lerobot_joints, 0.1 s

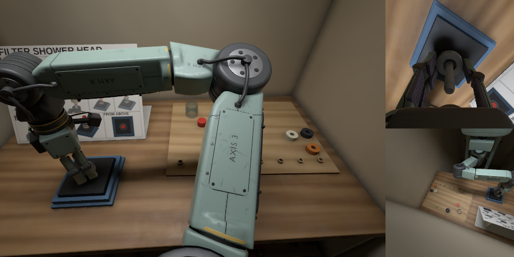R joints 24 113 -76 118 -63 91 157, 526 260 69, 0 0 -100, 87 50 0, 46. Torso joints 590. Base. Head -3 43. Camera 238 -4 464, 72 -4 -69, -5 -100 0
{"j1.pos": 23.6, "j2.pos": 113.1, "j3.pos": -76.5, "j4.pos": 118.0, "j5.pos": -63.4, "j6.pos": 90.6, "j7.pos": 157.2, "grip.pos": 38, "t1.pos": 589.8, "forward.pos": 0.0, "left.pos": 0.0, "turn_left.pos": 0.0, "pan.pos": -2.9, "tilt.pos": 43.5}

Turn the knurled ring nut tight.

{"j1.pos": 23.5, "j2.pos": 113.0, "j3.pos": -76.4, "j4.pos": 118.0, "j5.pos": -63.4, "j6.pos": 90.7, "j7.pos": 156.7, "grip.pos": 51, "t1.pos": 589.7, "forward.pos": 0.0, "left.pos": 0.0, "turn_left.pos": 0.0, "pan.pos": -2.8, "tilt.pos": 43.4}
